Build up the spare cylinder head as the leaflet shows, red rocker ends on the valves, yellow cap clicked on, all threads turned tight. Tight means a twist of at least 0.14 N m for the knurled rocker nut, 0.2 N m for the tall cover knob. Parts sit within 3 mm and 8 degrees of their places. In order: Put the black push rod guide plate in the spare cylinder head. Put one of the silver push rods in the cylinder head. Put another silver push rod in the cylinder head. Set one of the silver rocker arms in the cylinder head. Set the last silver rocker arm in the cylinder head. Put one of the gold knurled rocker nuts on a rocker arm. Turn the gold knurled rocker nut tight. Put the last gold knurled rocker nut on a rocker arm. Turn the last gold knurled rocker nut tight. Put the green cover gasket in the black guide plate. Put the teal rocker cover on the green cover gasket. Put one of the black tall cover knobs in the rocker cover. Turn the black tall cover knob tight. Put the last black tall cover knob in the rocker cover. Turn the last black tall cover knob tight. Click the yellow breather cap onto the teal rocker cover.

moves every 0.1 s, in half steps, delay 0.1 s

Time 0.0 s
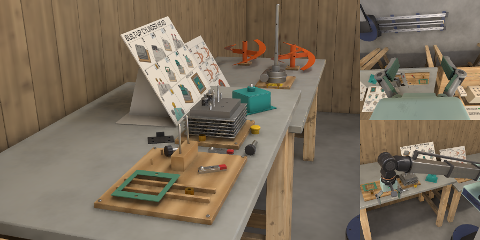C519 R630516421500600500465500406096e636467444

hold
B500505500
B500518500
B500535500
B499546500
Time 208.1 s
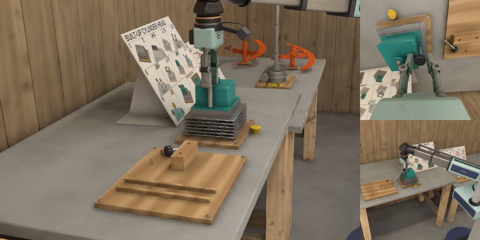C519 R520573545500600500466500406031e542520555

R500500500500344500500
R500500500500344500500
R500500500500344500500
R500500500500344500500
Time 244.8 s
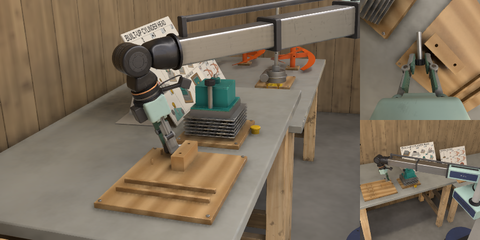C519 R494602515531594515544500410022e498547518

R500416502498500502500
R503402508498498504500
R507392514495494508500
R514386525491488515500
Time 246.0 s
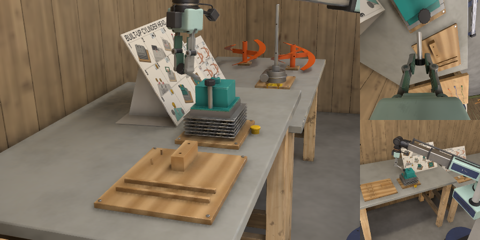C519 R506559538488598484575498434022e535508556

R559442596445452542500
R561442596441452539500
R561444596438452535500
R561448596436452531500
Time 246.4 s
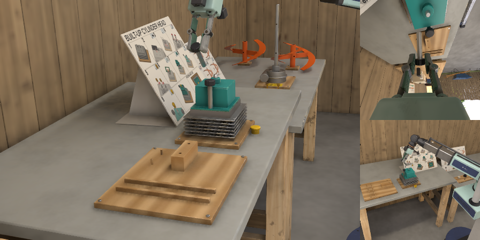C519 R515550553477584451590499456022e552508587

R561456594434454527500
R559478590435456521500
R554502582441458516500
R545534569451466512500
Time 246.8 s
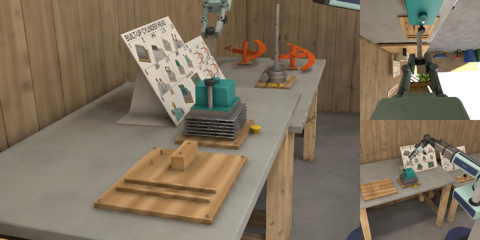C519 R524545566482562424597499476022e558513607

R534556552462474507500
R523570532476484504500
R513574517486490501500
R507572510
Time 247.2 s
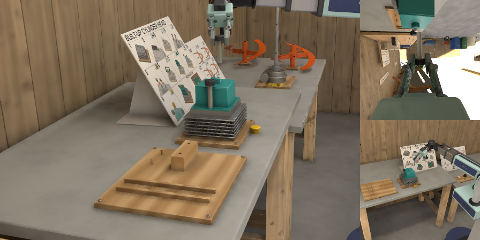C519 R529555574492544411600500491022e559531624

R502568504
R500562502
R500554500
R500542500
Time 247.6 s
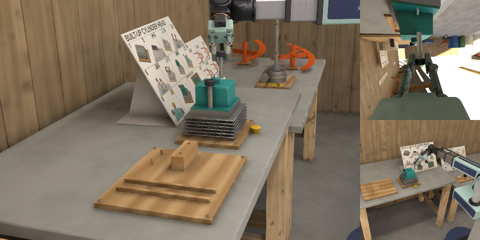C519 R529565574493543410600499492022e558540624

R500530500
hold
hold
hold
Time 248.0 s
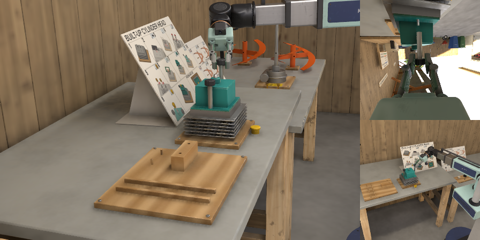C519 R529569574493543410600499492022e558543624

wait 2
R500502496
R500506494502500502500
R499510490
R497516490
